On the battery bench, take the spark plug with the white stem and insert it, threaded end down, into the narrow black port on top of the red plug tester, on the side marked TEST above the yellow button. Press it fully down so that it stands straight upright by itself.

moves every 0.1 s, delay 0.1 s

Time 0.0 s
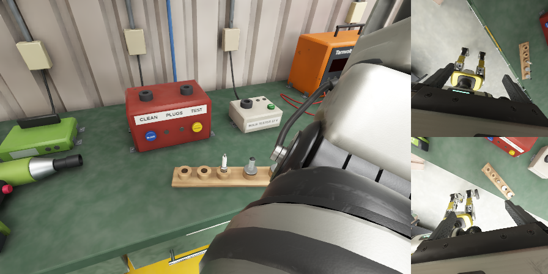C537 R489503322500600500554500584110e555474310 L453510269500600500553500585110e432469202

hold
R501503501
R502508502501500501497e505507507
R505517505501501502500e511517517
R509527509502502503484e517527524
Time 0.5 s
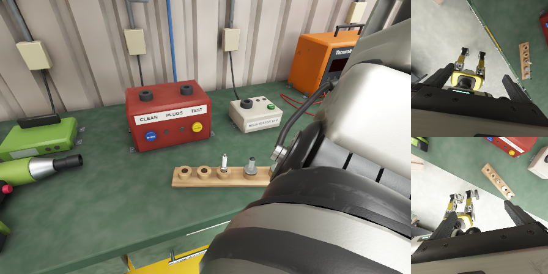C537 R490505323499600501554500584107e556475311 L453510269500600500553500585110e432469202

R512537513503502504500e523534524
R514544515504502505483
R515548515504503506500
R516549515504503506484
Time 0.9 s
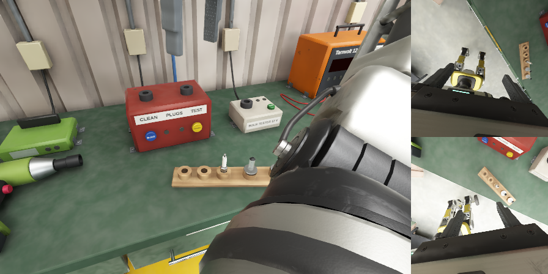C537 R495522328493600506557499582074e565489321 L453510269500600500553500585110e432470202

R514545514504502505500e517558520
R511539512503502503500e517540505
R510534510503502503484e523516485
R512537511504502504500e530500467
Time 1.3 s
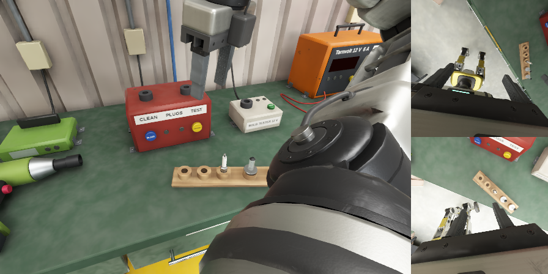C538 R500540333486598511560500580044e574511328 L453510269500600500553500585110e432469202

R515544513504503505490e531498461
R517548515504503505500e527501462
R516549516503503505500e522502467
R516549515504503505500
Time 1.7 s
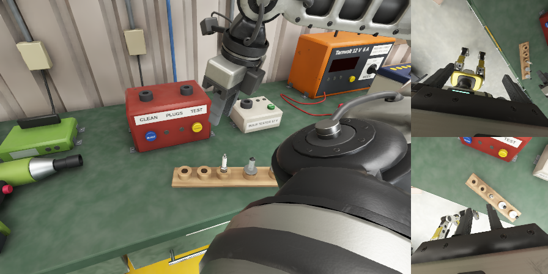C538 R506559339479596517562499578032e586512313 L453510269500600500553500585110e432469202

R516549515504503505500
R515544513503502505500
R513539512503502504500
R510529509
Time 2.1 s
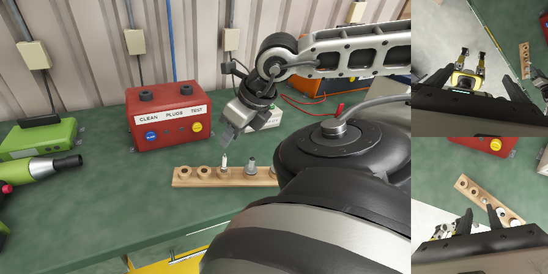C537 R512578345473593523565500576032e591512303 L453510269500600500553500585110e432469202

R507519505
R504509503
hold
R500501500
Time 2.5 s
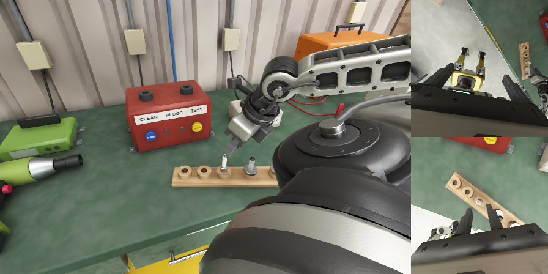C538 R515585348472593524566500575032e591512303 L453510269500600500553500585110e432469202

hold
hold
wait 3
R498504501
R496509503
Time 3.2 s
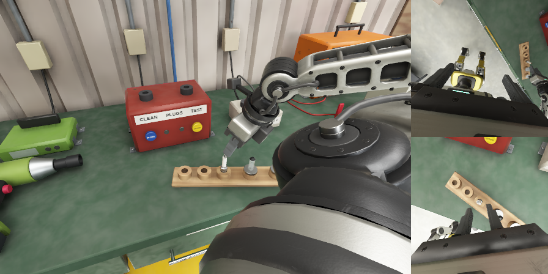C537 R515586347472593524566500575032e591512303 L453510269500600500553500585110e432469202

R493519505
R491526507
R490527507
R492523506
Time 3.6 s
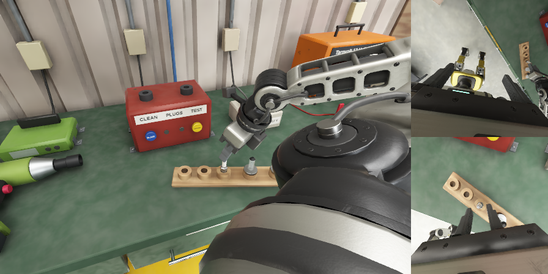C537 R512593349472593524566500575032e589514310 L453510269500600500553500585110e432469202

R495517504e495510513
R497511503
R498505502
hold
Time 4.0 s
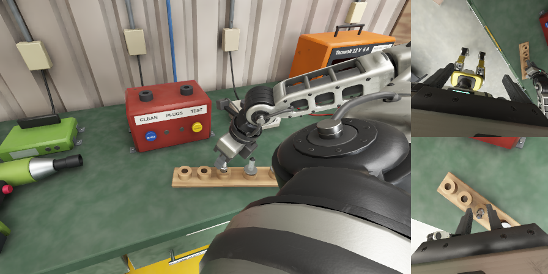C537 R510601351472593524566500575032e586518316 L454510269500600500553500585110e432469202

hold
R500500500500500500468
hold
hold
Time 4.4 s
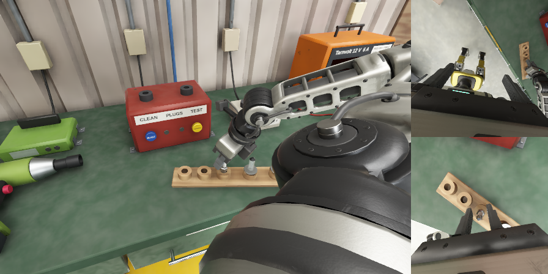C537 R509601352472593524566500575030e586518317 L453510269500600500553500585110e432470202

hold
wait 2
R500496500
R500491500
R500485500
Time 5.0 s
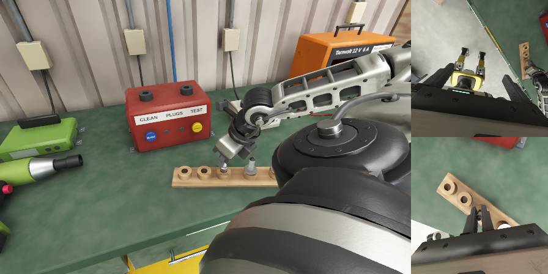C538 R509601352472593524566500575010e586518317 L453510269500600500553500585110e432470202

R500480500
R499473502500501500500
R497466506500502500500
R494460513500504500500
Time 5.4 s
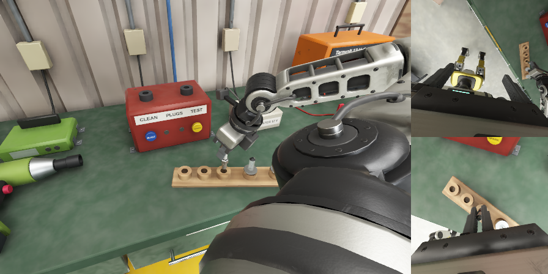C538 R509592352472593525566500575010e587516313 L453510269500600500553500585110e432470202

R490457521500506500500e497507509
R487458528500506500500
R484461533500506500500
R482464536500507500500
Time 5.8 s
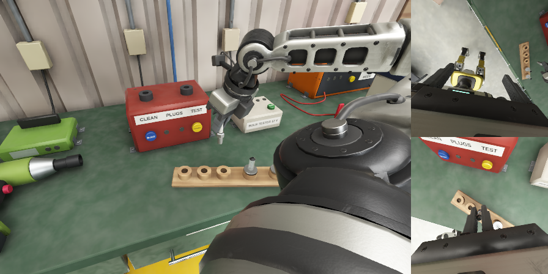C537 R506575360474593526571500570010e586518317 L453510269500600500553500585110e432470202

R481467539500507500500
R480471541501507500500
R479474543501507500500
R478477545501507500500
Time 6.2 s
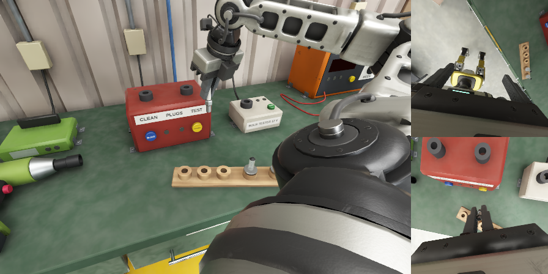C537 R498560376477593528578500563010e575523331 L454510269500600500553500585110e432469202

R478482546501507500500
R478488545501506500500
R479494542501505500500
R482500536501504500500
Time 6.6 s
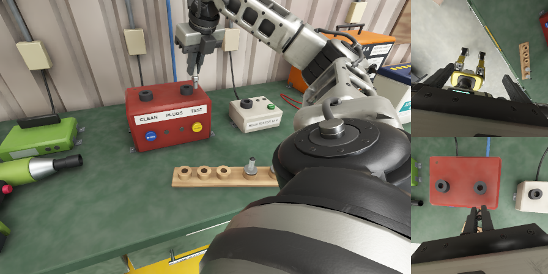C538 R489552395480593530584501555010e554534345 L453510269500600500553500585110e432469202

R486503529
R491505520
R495504512
R498502505
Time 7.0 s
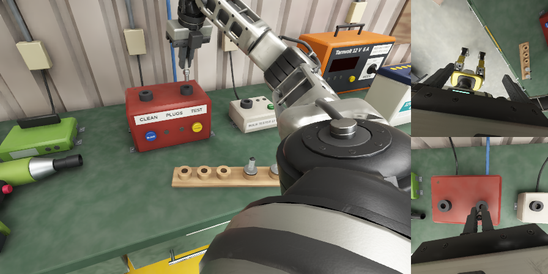C538 R483554407481593531585501552010e540538349 L453510269500600500553500585110e432469202

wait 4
R500500500
hold
hold
R500502501
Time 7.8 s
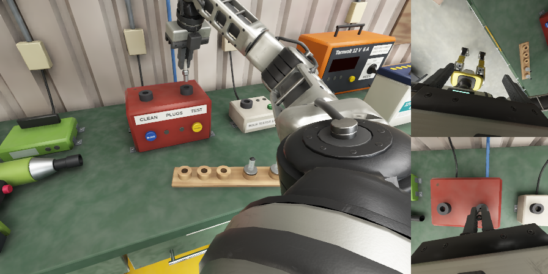C538 R482554409481593531585500552010e540538349 L453510269500600500553500585110e432469202

R500505501
R500509500
R500511500
R500511500
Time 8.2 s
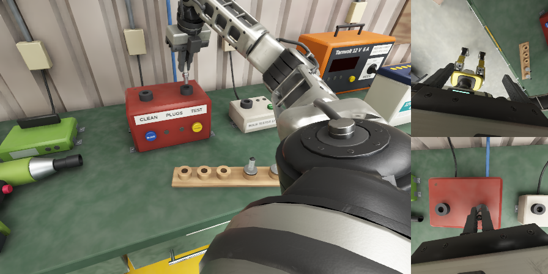C538 R482557409481593531585500552010e540538349 L453510269500600500553500585110e432469202

R500510500
R500509500
R500509500
R500512501499500499500
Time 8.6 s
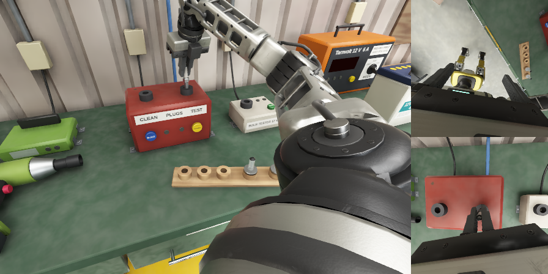C537 R482560409480593532585500552010e542539349 L453510269500600500553500585110e432470202

R500514502
R499516502498500499500
R500516502
R500515501
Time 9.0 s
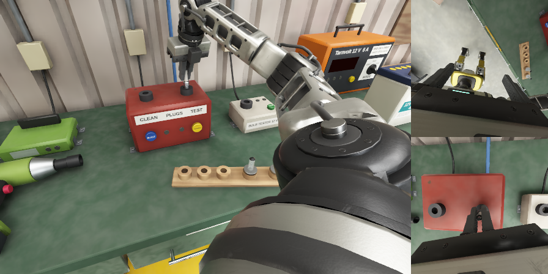C537 R482564409481593530585501552010e542540349 L453510269500600500553500585110e432470202

R500513501499500499500
hold
R499513502
hold
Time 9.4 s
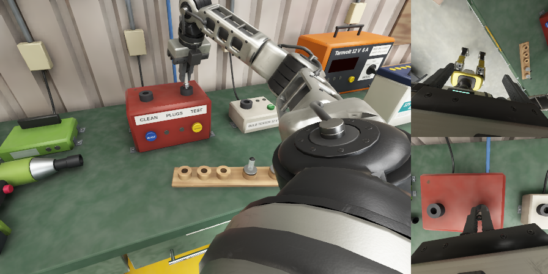C537 R482564410480593531585501552010e543540349 L453510269500600500553500585110e432470202

hold
R500510501499500499500
R500506501500500499500
R500503501
R500500501501499499500
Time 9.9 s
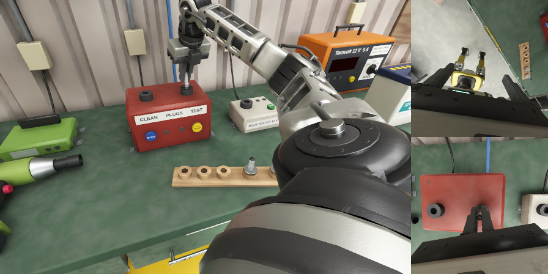C537 R482564409480593531585501552010e543540348 L453510269500600500553500585110e432470202

R500499501
R500499501501500500500
hold
hold
R500499501501500500528
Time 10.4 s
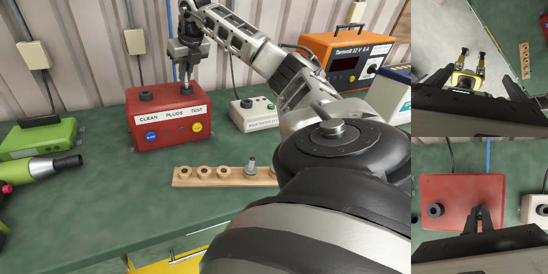C537 R482564409481593531585500552010e543540348 L453510269500600500553500585110e432469202

hold
hold
hold
R500498499
R501495499
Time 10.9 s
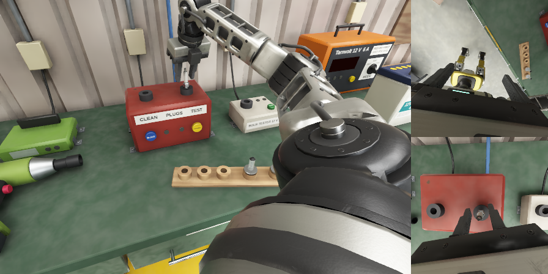C537 R482564409481593532585499552038e543540348 L453510269500600500553500585110e432469202

R502489497
R504482494
R506475490
R509469485
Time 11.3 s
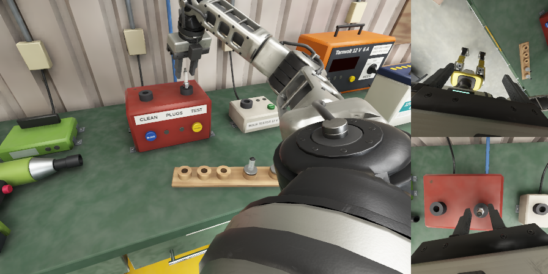C538 R483559408481593532585499553038e543539348 L453510269500600500553500585110e432469202

R511468482
R511472483
R509479487
R506486491
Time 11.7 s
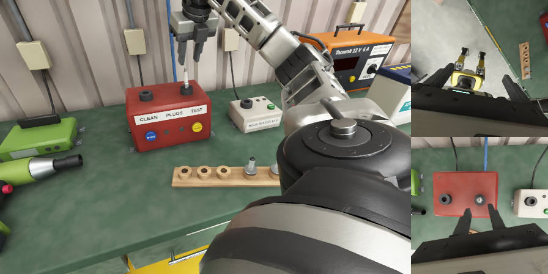C537 R487547401481593532585499552038e546536348 L453510269500600500553500585110e432470202

R503493495
hold
R500500500
hold
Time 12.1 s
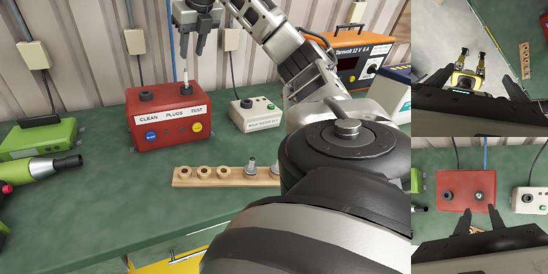C537 R489543398481593532585499552038e546535348 L453510269500600500553500585110e432470202

hold
hold
hold
hold
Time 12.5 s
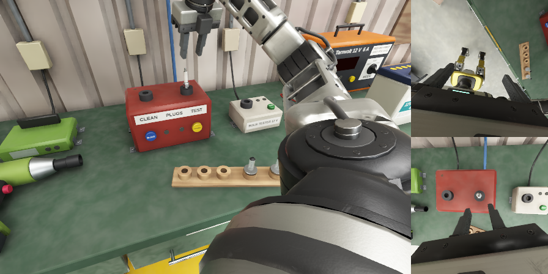C537 R489543398481593532585499552038e546535348 L453510269500600500553500585110e432470202

hold
hold
hold
hold
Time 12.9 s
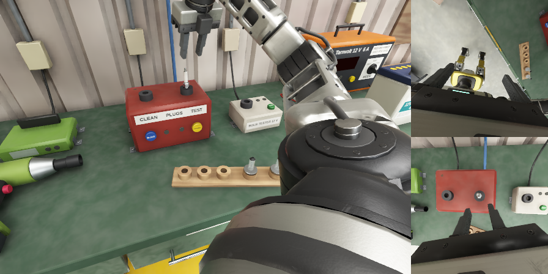C537 R489543398481593532585499552038e546535348 L453510269500600500553500585110e432470202

done
